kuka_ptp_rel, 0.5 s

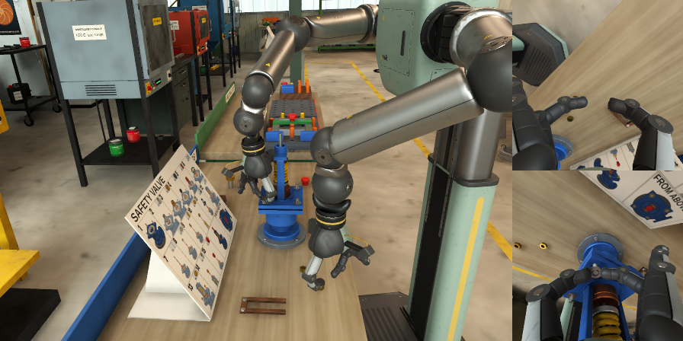R joints 91 -19 -121 54 -71 24 -132, 511 108 925, -12 -7 -99, 45 -89 1, 12, tips 0 -18 129, 23 86 142, 0 12 130, -23 82 143. L joints 90 71 -121 111 -60 -10 -18, 401 403 874, 0 -1 -100, 82 58 -1, 27, tips 0 24 129, 23 -103 129, 0 -21 131, -23 -102 130. Torso joints 828. Base. Camera 586 1058 1434, -6 -91 -40, -100 8 -4

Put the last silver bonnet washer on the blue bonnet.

R: PTP_REL {A1 -1.25, A2 -0.64, A3 -1.13, A4 -1.55, A5 0.80, A6 0.03, A7 -0.44}
R: GRIP(0.0)
L: GRIP(27.5)
